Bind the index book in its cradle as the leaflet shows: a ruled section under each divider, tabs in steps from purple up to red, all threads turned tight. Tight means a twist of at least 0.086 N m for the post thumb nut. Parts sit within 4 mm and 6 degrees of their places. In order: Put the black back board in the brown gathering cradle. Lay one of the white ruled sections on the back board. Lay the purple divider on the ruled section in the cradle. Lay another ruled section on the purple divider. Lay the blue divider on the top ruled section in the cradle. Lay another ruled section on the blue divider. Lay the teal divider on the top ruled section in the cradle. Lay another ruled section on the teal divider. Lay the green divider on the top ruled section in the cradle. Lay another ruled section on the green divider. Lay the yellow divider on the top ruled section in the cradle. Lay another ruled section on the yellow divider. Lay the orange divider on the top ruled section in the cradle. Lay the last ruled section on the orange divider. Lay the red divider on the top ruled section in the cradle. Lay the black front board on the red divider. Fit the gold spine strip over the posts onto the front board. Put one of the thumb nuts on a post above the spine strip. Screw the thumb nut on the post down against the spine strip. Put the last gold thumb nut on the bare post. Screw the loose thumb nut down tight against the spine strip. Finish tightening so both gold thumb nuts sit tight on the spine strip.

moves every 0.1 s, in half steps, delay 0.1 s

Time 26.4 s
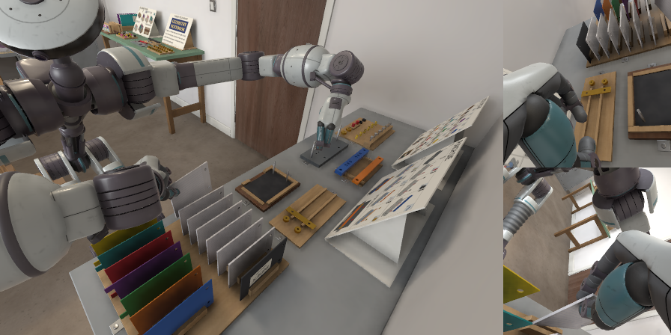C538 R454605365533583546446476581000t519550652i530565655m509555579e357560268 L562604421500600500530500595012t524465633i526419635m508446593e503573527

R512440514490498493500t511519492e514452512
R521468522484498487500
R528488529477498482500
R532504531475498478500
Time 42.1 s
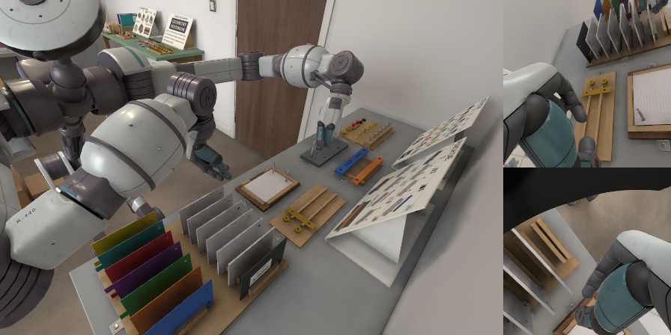C538 R483610382564576491439558554005t522540653i524576655m509555593e411586293 L562604421500600500530500595012t524465633i526419635m508446593e503573527

R446488403526508516500
R446490403526508516500
R446490403525508514500
R445490402525508514500
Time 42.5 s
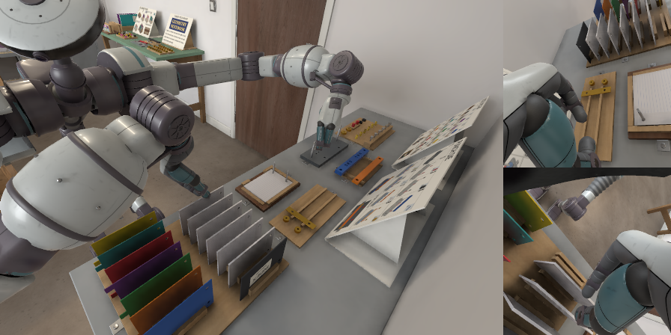C538 R470607359555584505436537568005t522540653i524576655m509555593e384595277 L562604421500600500530500595012t524465633i526419635m508446593e503573527

R445490402525506514500
R446492403525506514500
R448492402525508514500
R448492402526508516500e409508479
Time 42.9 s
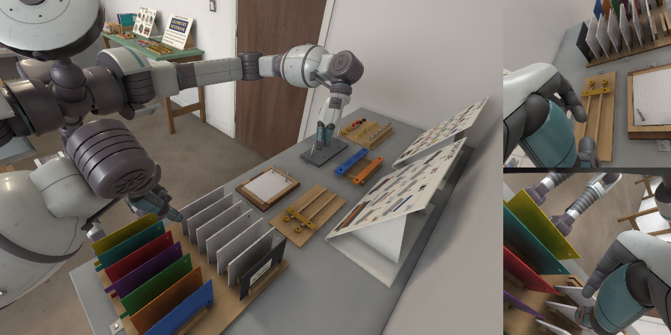C538 R459605342548586517437520575005t522540653i524576655m509555593e368599271 L562604421500600500530500595012t524465633i526419635m508446593e503573527

R446492403526506516500
R450498408525506514500
R456508414526508516500
R465518427526508516500
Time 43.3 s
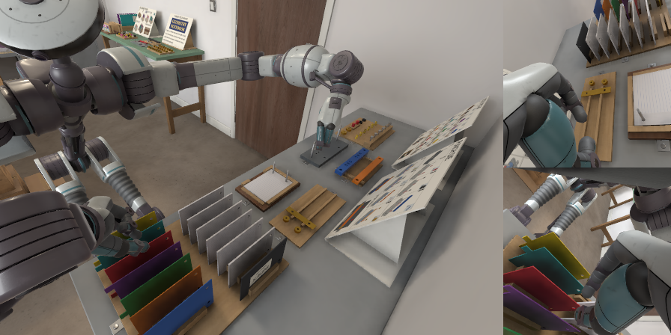C538 R446604320539586534441495580005t522540653i524576655m509555593e346602268 L562604421500600500530500595012t524465633i526419635m508446593e503573527

R475528440524508517500
R482526457519506513500
R488520472514504510500
R495510486
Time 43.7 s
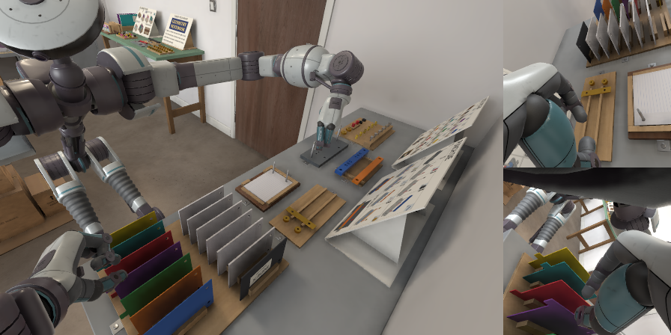C538 R441609310533583546445477581005t522540653i524576655m509555593e340606268 L562604421500600500530500595012t524465633i526419635m508446593e503573527

R499504496501500502500
hold
hold
R500506500
R500512500
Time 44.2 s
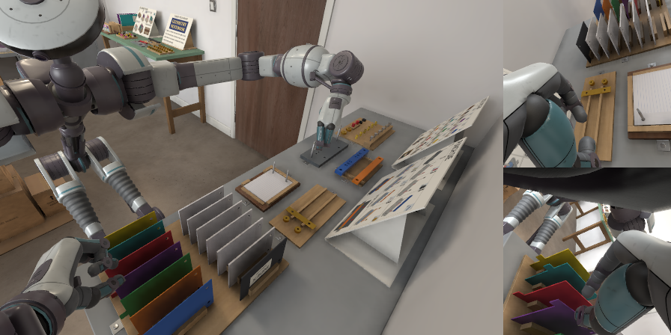C538 R441609310532582546446476580005t522540653i524576655m509555593e340607268 L562604421500600500530500595012t524465633i526419635m508446593e503573527

R499522498
R499530498500502500500i500499500
R500536500t500503500i501496500
R500536500
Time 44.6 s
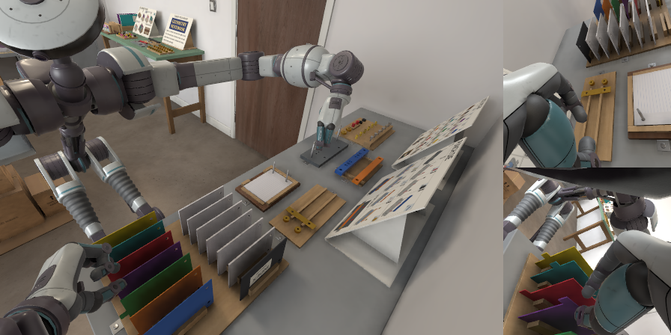C538 R441615309532583546446476581004t522540653i524575655m509555593e338609269 L562604421500600500530500595012t524465633i526419635m508446593e503573527

R500528500t500503500i501496500
R500520500t499503500i500496500
R500510500t499503500i500496500
Rt500503500i500496500
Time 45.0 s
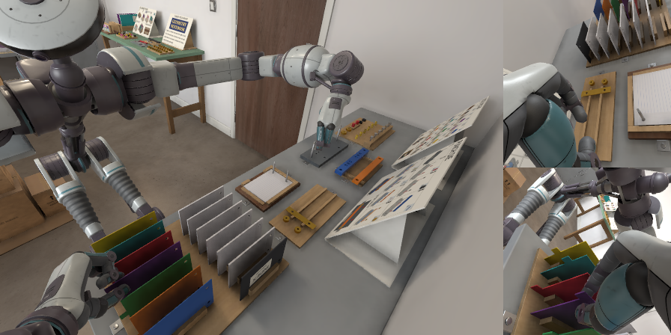C538 R441620310532583546446476581000t522544653i525571655m509555593e337611269 L562604421500600500530500595012t524465633i526419635m508446593e503573527

Rt500503500i500496500
Rt500503500i500496500
Rt500503500
Ri501496498
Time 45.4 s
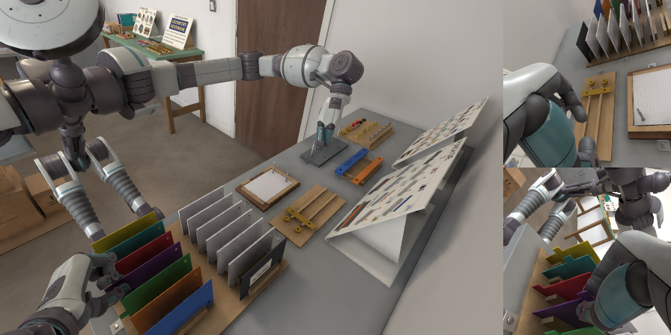C538 R441621310533583546446476581000t521547653i525567655m509555593e337611269 L562604421500600500530500595012t524465633i526419635m508446593e503573527

Rt501509497i502490496m500499497
Rt502516494i503484493m500499496
Rt502517493i503483493
Rt502517494i503483493m500500496
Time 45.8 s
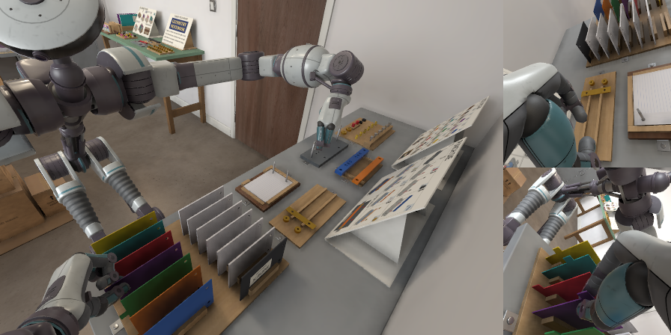C538 R441620310533583546446476581000t521548653i525565654m509554590e337611269 L562604421500600500530500595012t524465633i526419635m508446593e503573527

R500498500m500500496
R500490500m500500496
R500480500m500500496
R500462500
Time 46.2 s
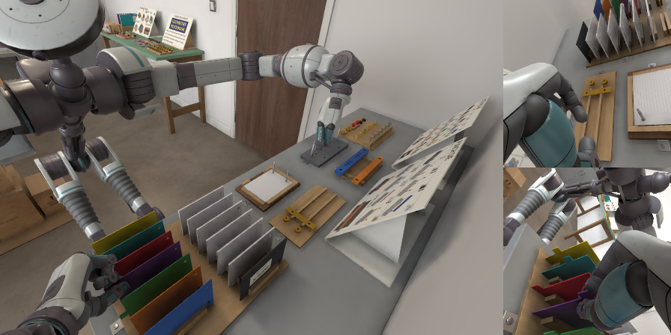C538 R441619309532583546446476581000t521549652i526565654m509554585e337610269 L562604421500600500530500595012t524465633i526419635m508446593e503573527

R500444500m500500496
R500424500
R501412502
R507416510498500497500t503516494m500501498
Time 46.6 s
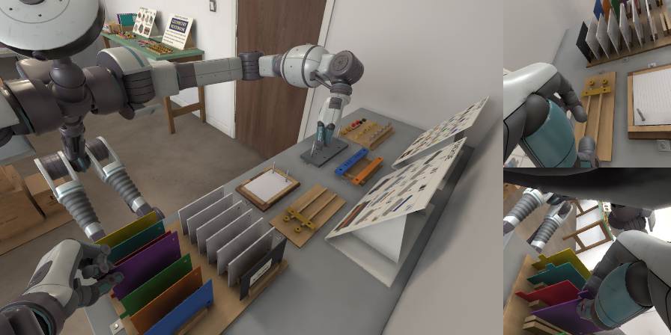C538 R441605309533583546446476581000t521549652i526565654m509554581e341604268 L562604421500600500530500595012t524465633i526419635m508446593e503573527

R513428522494498495500
R523454543485498489500
R531480561478498483500
R538496574476496480500e533484501
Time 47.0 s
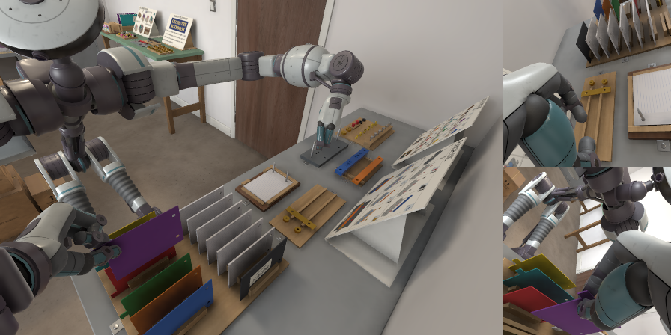C538 R445592316537584539444487582000t522549652i526565654m509555579e348599267 L562604421500600500530500595012t524465633i526419635m508446593e503573527

R540504577474496477500
R542506580474496477500
R541508582474496477500
R542508580473496475500
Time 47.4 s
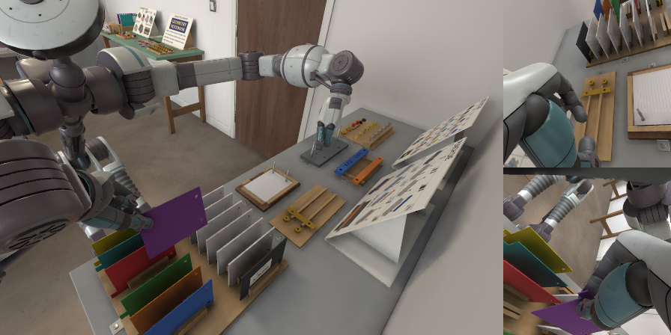C538 R454593332550583524442512580000t522549652i526565654m509555579e358595268 L562604421500600500530500595012t524465633i526419635m508446593e503573527

R542508580473496475500
R542508580474496477500
R542508580474496477500
R542510580471496476500
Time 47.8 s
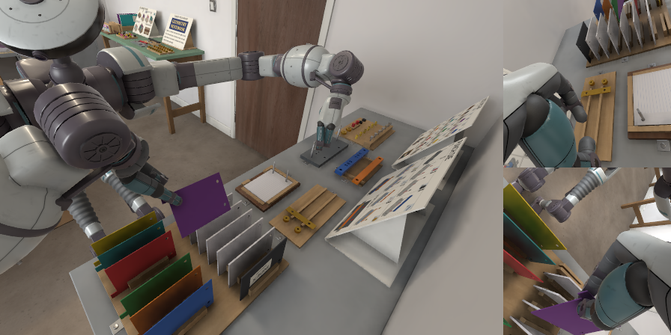C538 R464594349563577509444538573000t522549652i526565654m509555579e372592272 L562604421500600500530500595012t524465633i526419635m508446593e503573527

R542510580473496475500
R542510580474496477500
R542512580474496477500
R544516579471496476500
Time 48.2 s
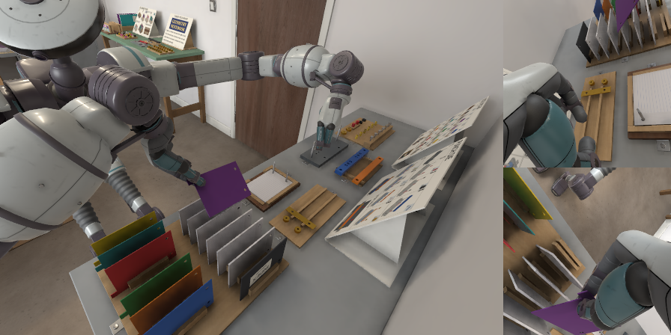C538 R474596366575566495450561561000t522549652i526565654m509555579e389586278 L562604421500600500530500595012t524465633i526419635m508446593e503573527

R543522578471496476500e577470543
R544530576473496475500e575476547
R544538576473496475500t504516494m500501499
R545544574472496478500
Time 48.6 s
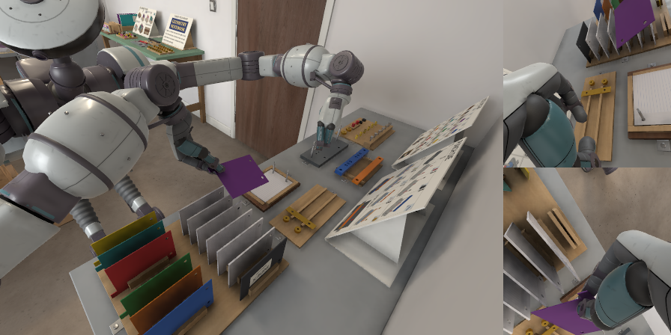C538 R485600383586549485462581545000t522549652i526565654m509555579e406581289 L562604421500600500530500595012t524465633i526419635m508446593e503573527

R546546573472496478500
R545546571474494477500
R544544569474494477500e567492570
R538542557478496483500e555494561
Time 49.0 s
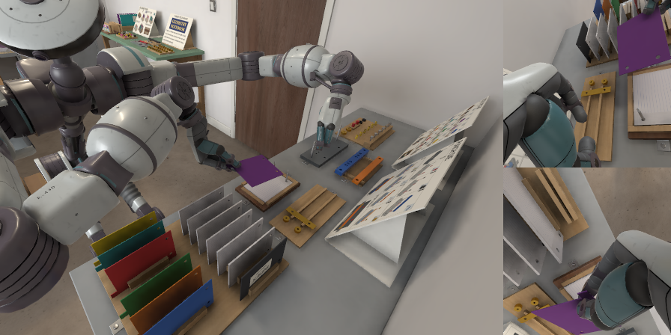C538 R495609398593531480475593526000t522549652i526565654m509556578e422580304 L562604421500600500530500595012t524465633i526419635m508446593e503572527

R530536545485498489500e543502550
R520528528493498493500e525508532
R512518514498500497500
hold
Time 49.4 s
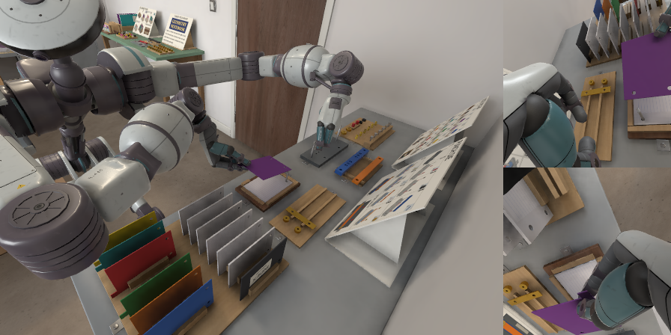C538 R501615407595521478482597516000t522549652i526565654m509556578e428581312 L562604421500600500530500595012t524465633i526419635m508446593e503573527

hold
hold
hold
R503504505502498499500
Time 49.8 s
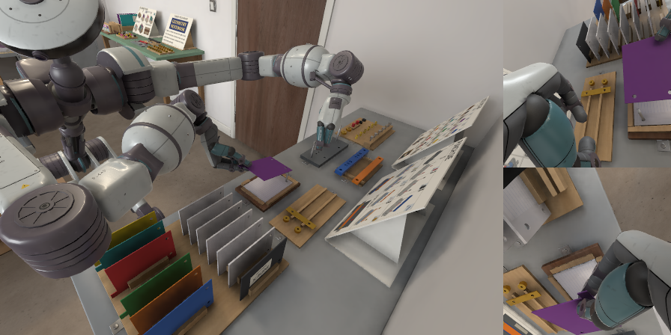C538 R501616407595521478482597517000t522549652i526565654m509556578e428581312 L562604421500600500530500595012t524465633i526419635m508446593e503573527

R507508507503498498500
R511512509505500494500
R512516511507498493500
R510518510
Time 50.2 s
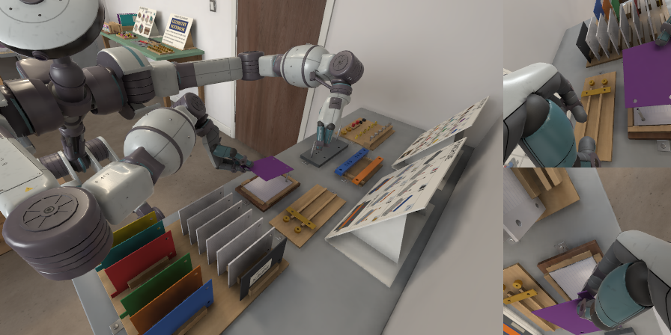C538 R503618409596519480486597520000t522549652i526565654m509556578e428584312 L562604421500600500530500595012t524465633i526419635m508446593e503573527

R505516507503498498500
R502514503
R500516500
R500518500t505517494i502484494
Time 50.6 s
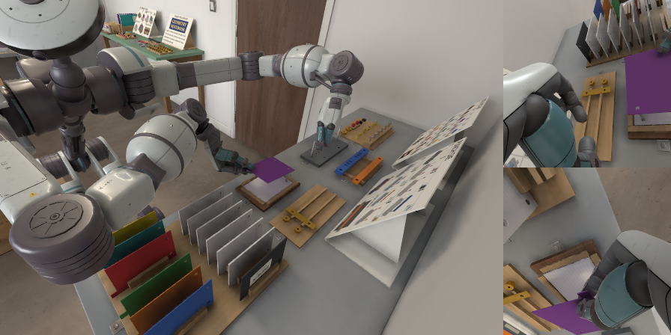C538 R504622410597518481486597521000t522549652i526565654m509556578e428587312 L562604421500600500530500595012t524465633i526419635m508446593e503573527

R500518500
R500518500
R500518500e499502498
R500514500
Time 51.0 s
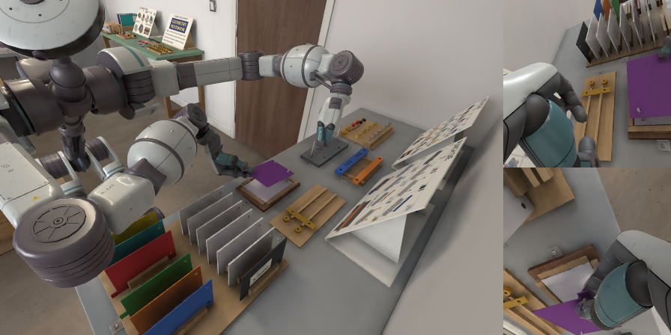C538 R504626410597518481486597521000t522549653i526565655m509556578e428589312 L562604421500600500530500595012t524465633i526419635m508446593e503573527

R500510500
hold
hold
hold
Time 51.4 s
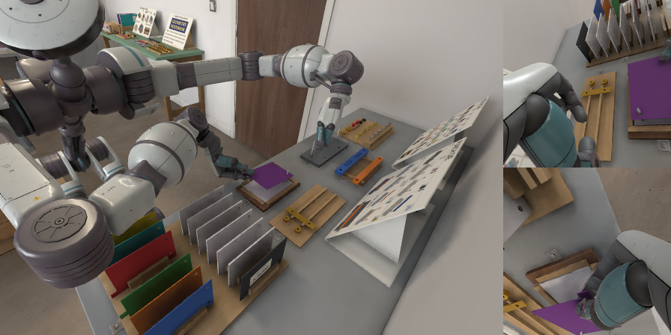C538 R504627410597518481486597521000t522549653i526565655m509556578e428590312 L562604421500600500530500595012t524465633i526419635m508446593e503573527

R500502500498500501500
R500506500495500503500
R501510502492502506500
R501512502489502508500
R501512502490500507500
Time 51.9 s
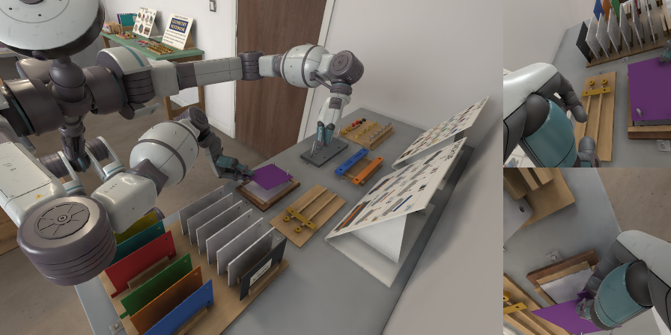C538 R504629410596519480484597518000t522549653i526565655m509556578e429589314 L562604421500600500530500595012t524465633i526419635m508446593e503573527

R503510500495500506500t504513495i501488495
R502506499498500504500t501504499i500496499
Rt500499500i500501500
R500500497
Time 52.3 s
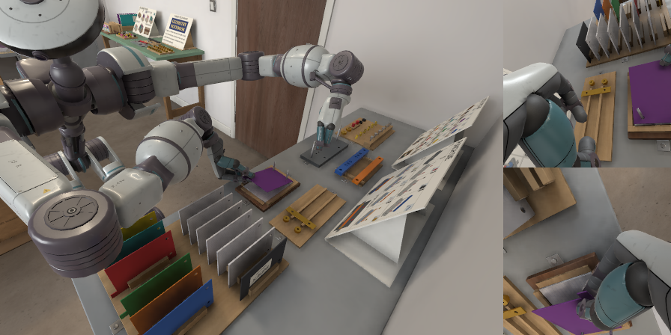C538 R505631410595523479480597513000t522548653i526565655m509556578e431588316 L562604421500600500530500595012t524465633i526419635m508446593e503573527

R500500497i500501500
R500500497501500504500t501500500i500501500
R500500497503500510500t501497500i500503500
R502498496503500518500t500492500i499509499m500499504
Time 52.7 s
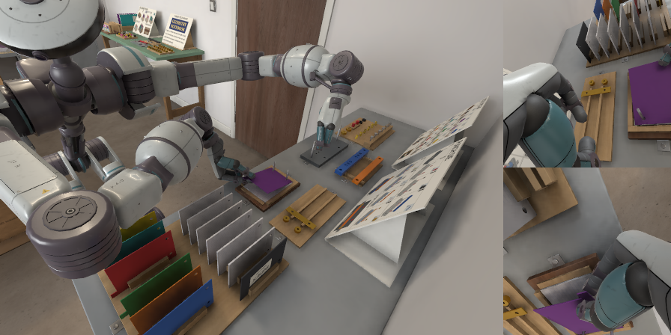C538 R505631410595524479479597513000t522547653i526567655m509556578e431588315 L562604421500600500530500595012t524465633i526419635m508446593e503573527

R504498495505500524500i498509499m500498509
R500500493506500525500t499496500i498506500m500499510
R496500488505500521500m500499509e495494493
R490500483505500514500m500500506e491494487
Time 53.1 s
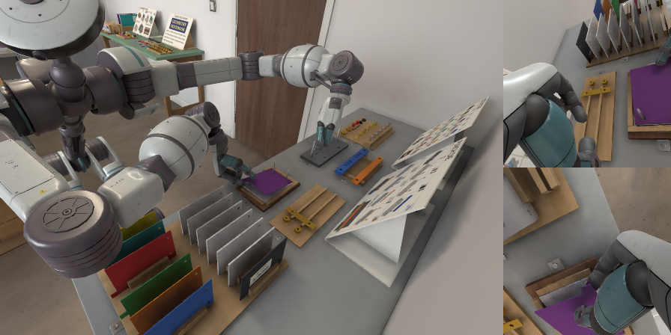C538 R504632408589541480462591517005t522540653i524576655m509554587e430587315 L562604421500600500530500595012t524465633i526419635m508446593e503572527

R485498479503500508500m500500503
R483496475503502508500m500500502
R481490477503502508500
R478474479510502510500
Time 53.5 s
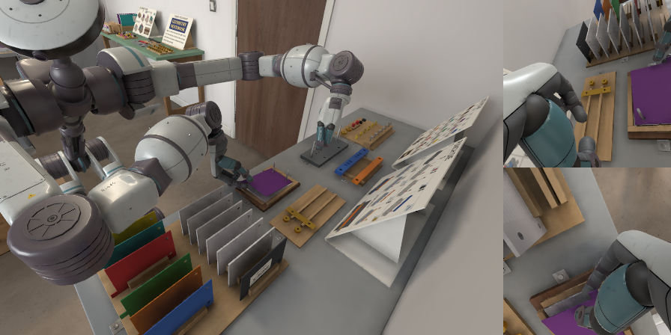C538 R501631403586548481456587519005t521540653i524576655m509554592e427587310 L562604421500600500530500595012t524465633i526419635m508446593e503573527

R476456483516504513500
R475438486524508517500
R475428486528510519500
R475432481529510521500
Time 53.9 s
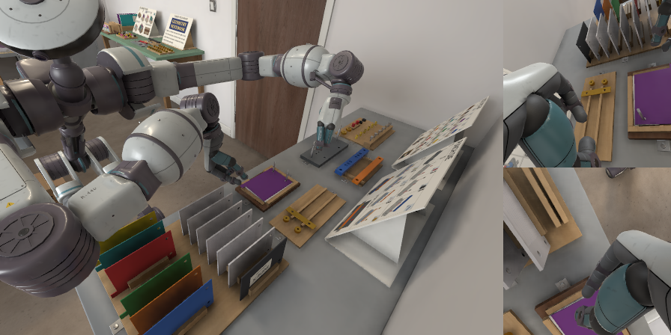C538 R495621400580559486448579533004t521540653i524576655m509554592e422586304 L562604421500600500530500595012t524465633i526419635m508446593e503573527

R473442475529510521500
R470458465531508520500e460514460
R469472453531508520500
R467480447531510520500
